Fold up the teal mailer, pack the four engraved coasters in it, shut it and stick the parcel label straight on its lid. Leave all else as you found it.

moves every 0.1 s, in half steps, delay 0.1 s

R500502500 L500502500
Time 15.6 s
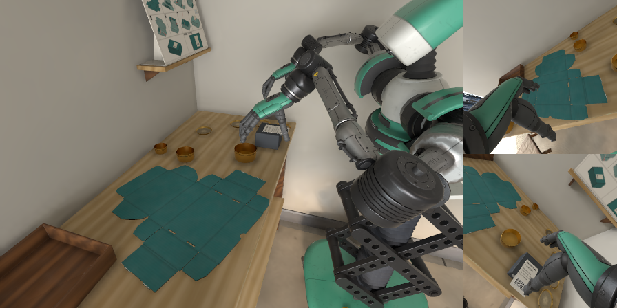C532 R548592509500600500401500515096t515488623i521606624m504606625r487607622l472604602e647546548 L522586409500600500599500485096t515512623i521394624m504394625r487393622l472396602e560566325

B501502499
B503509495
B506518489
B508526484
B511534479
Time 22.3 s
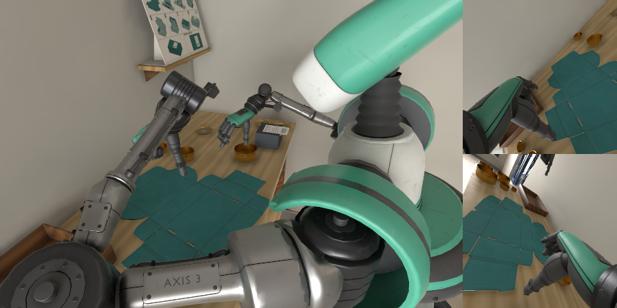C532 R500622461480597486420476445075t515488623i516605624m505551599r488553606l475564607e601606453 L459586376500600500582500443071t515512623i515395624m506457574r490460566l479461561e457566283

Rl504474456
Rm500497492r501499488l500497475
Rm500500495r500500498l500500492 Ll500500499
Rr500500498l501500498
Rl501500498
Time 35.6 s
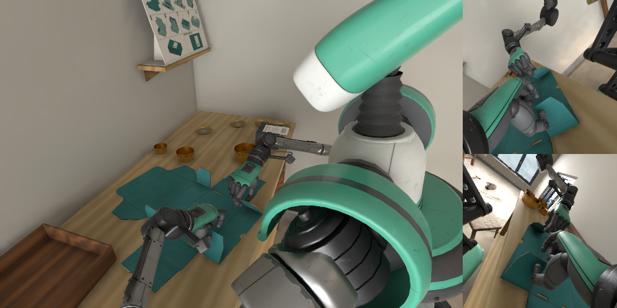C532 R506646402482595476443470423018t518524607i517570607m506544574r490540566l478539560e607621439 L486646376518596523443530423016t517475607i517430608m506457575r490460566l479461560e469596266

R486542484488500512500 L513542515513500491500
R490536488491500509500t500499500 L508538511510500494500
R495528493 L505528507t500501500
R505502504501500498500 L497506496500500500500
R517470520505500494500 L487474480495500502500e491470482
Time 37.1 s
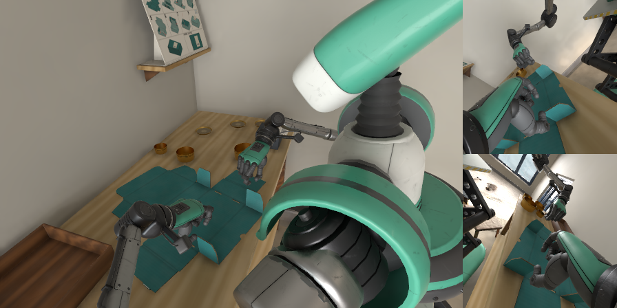C532 R514633414483596478443472423019t517523607i517570607m506544574r490540566l478539560e614612445 L478633365516596522443528423018t517476606i517430608m506457575r490460566l479461560e471586256

hold
R500504500
hold
R500504500
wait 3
Lt500502504i499496506m500500504r500500501
Lt501511514i499485515m499499520r500502512l501501504
Lt502524517i501473516m498478541r498488541l501499526
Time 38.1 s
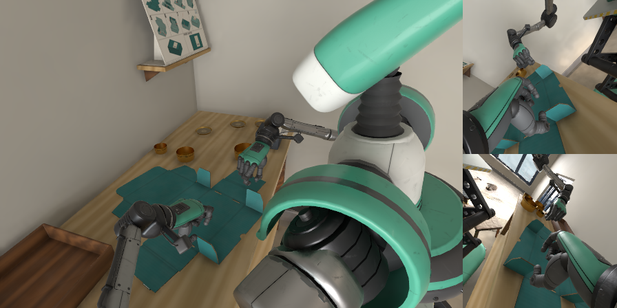C532 R514633414483596478443472423019t517523607i517570607m506544574r490540566l478539560e614612445 L478633365516596522443528423021t517478609i516427612m506457577r490460567l479462560e471586256

Lt498531512i503471509m498445544r497454553l497476546
Lt498524503i505482501m499447527r497438539l491441539
Lt497512499m500464507r500452514l492441516
Lt499504499i502498500m500483500r501475500l496460495
Lm500491500r500489499l501488495
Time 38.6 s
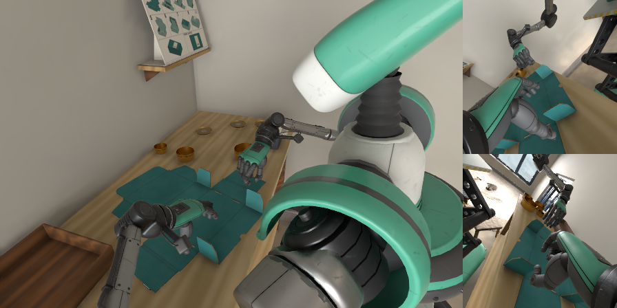C532 R514633414483596478443472423019t517523607i517570607m506544574r490540566l478539560e614612445 L478633365516596522443528423096t515511623i521395624m504401625r488402623l471406607e471586256

Lt500501500l500493496
Ll500496498
hold
hold
Rt500498504i500504506m500500504r500500501
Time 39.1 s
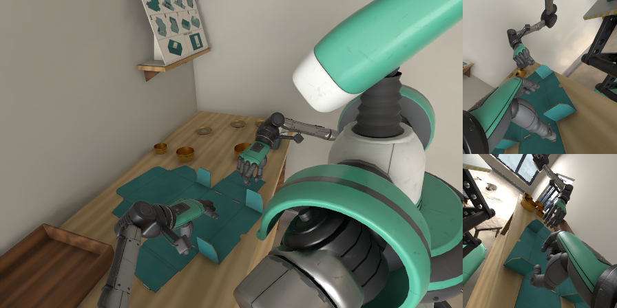C532 R514633414483596478443472423019t517523607i517570607m506544574r490540566l478539560e614612445 L478633365516596522443528423096t515512623i521394624m504394625r487394622l472396603e471586256

Rt501489513i500515515m499501520r500498512l501499504
Rt502476517i501527517m498522542r499508537l501500525
Rt498469511i503529509m498555544r495543553l497524546
Rt498477504i505517501m499553528r498567540l493555540
Rt497489499i503507498m500535507r499551517l493559517
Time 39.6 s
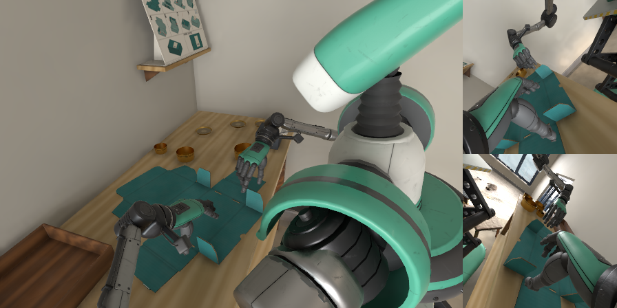C532 R514633414483596478443472423081t517495624i518602625m504580624r488563617l478549599e614612445 L478633365516596522443528423096t515512623i521394624m504394625r487394622l472396602e471586256

Rt499496499m500517500r501525500
Rr500509498l499517494
Rl500508496
R494502499t500504501i501500500m500497499r500499499l500498501 L494500495501500498500t500498501i500502501m500503500r500502500l500502501
R460494491504498497500t500510501i501494500m500491499r500491500l500491504 L465494476505500494500t500492501i500508501m500508500r500508500l501506503
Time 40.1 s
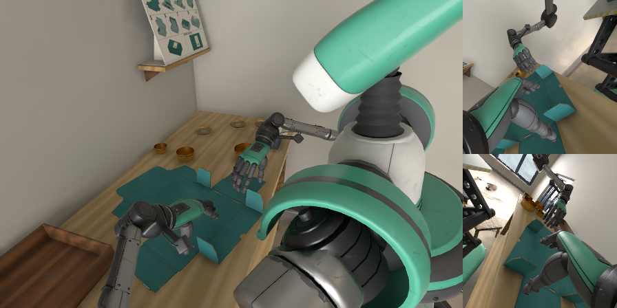C532 R513633414483596478443472423096t515488623i520602626m504606626r487606622l472602603e614612445 L478633365516596522443528423096t515512623i521395624m504394625r487394622l472396603e471586256

R421486484507496495500t500515501i500491500m500489500r500488500 L434486457512500490500t500488501i500511501m500512500r500511500l501510505
R400480482508496493500t499513500i500492499m500487500r500488500l501491503 L417484446514500489500t500487501i500512500m500512500r500510499l500511504
R398480481508498493500t499512500i500491499m500487500r500489500l500491502 L416486444514500489500i500511500m500512500r500511499l500511503
R401482480509498495500t500513500i500490500m500488500r500488500l500487501 L418484444514502489500i500511500m500512500r500511500
R401484479508498497500t500513500i500488500m500488500r500488500l500487500 L421486448514502489500t500497498i500512500m500512500r500513500l500506500
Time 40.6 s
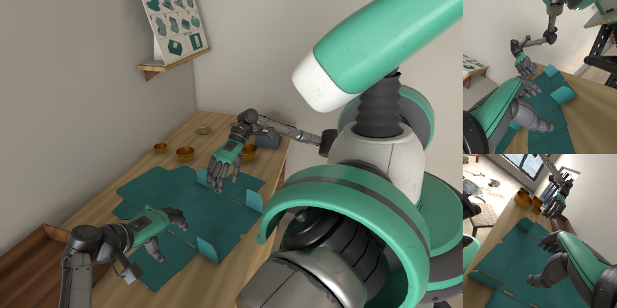C532 R488629409490598484444482419061t515510624i521586625m504585625r487586622l472584609e582616446 L457628351526590534446543428068t515496625i521414626m504413625r487412621l473414609e474583251

R400490478508498497500t500511500i500488500m500488500r500488500l500490500 L427496462514500489500t500492499i500504500m500505500r500505500l500504500e491506514
R400496473506496496500t500509500i500489500m500489500r500490500 L436506476512500490500t500490500i500505500m500505500r500505500l500504500
R401506470t501508499i500496500m500498500r500495500l500499500 L447514490510500494500t500497500m500502500r500503500
R402514468502498501500t500499500i500498500m500499500l500499500 L457520497508500493500t501485499i500512499m500507499
R403516466504498502500t500501500i500498500m500499500r500499500 L461520503508500493500t500497500i500501500m500501500
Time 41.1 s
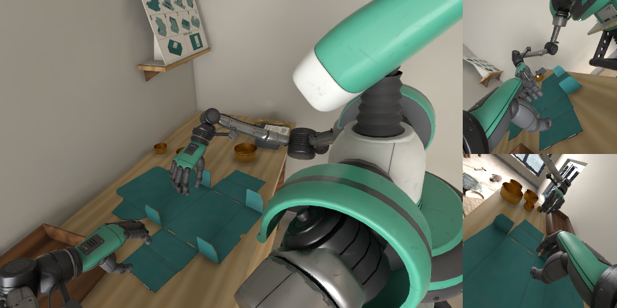C532 R464628402494599489446487417035t515523624i521573626m504574625r487573622l472574609e558611440 L442628346532584544450554433051t515488625i521422626m504421625r487421621l473419609e472586255

R403516466502498501500t501514497i500490498m500494499 L462522506507500495500t500490499i500503500m500503500
R403518466502498501500t500501500i500498500m500498500 L461524508507500495500t499503500i500495500m500498500
R409518467502498501500r500499500 L463522507507500495500
R443512479 L478514505m500498500
L493506501
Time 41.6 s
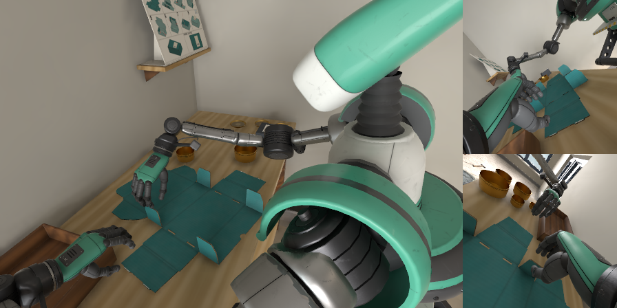C532 R440632393496599491449490415031t515524624i521570625m504571625r487572622l472574609e535601425 L432633347538578549453562437045t515483624i521423625m504423625r487421621l473419609e468594266

R502504501
R504504502
hold
hold
hold
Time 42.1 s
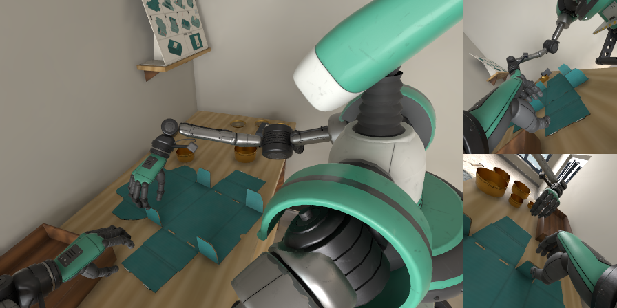C532 R439632393495599491448489415033t515523624i521571625m504571625r487571622l472574609e533600424 L432634347537579549453562437046t515484624i521422625m504422625r487421621l473419609e467594267

R500502500 L500502500
hold
hold
R499528502t500502500i500497500m500498500r500497500l500497500 L500508500
R501556503t500505500i500495500m500495500r500495500l500495500 L502514501
R503570504i500495500r500495500l500495500 L502518501
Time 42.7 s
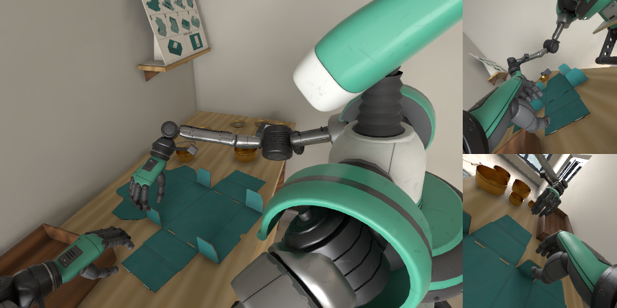C532 R439638393495599491448489415029t515525624i521568626m504569625r487569622l472571609e534602423 L432635347537579549453562437046t515484624i521422625m504422625r487421621l473419609e467595268

R501564503t500504500i500494500m500495500r500495500l500495500 L502516501
R502540501t500504500i500494500m500495500r500495500l500495500 L502516501
Rt500504500i500494500m500495500r500495500l501495500 L500516500
Rt500504500i500494500m500495500r500495500l501494500 L501516498
Rt500504500i500494500m500495500r500495500l500495500 L503516499
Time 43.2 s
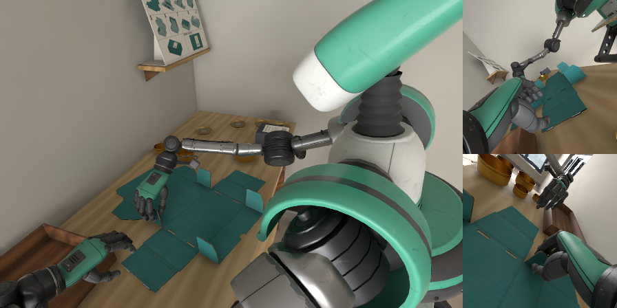C532 R439646393495599491448489415014t515531624i521559626m504561625r487561622l473563609e535605421 L432639347537579549453562437046t515484624i521422625m504422625r487421621l473419609e467596269

Rt500504500i500494500m500495500r500494500l500495500 L502516501
Rt500504500i500494500m500495500r500494500l500495500 L502516501
Rt500504500i500495499m500495500r500494500l500495500 L502516501
R500498500t500504500i500496499m500495500l500495500 L502514501
R503482504496498503500t500501500m500498500r500497500l500496500 L502514501
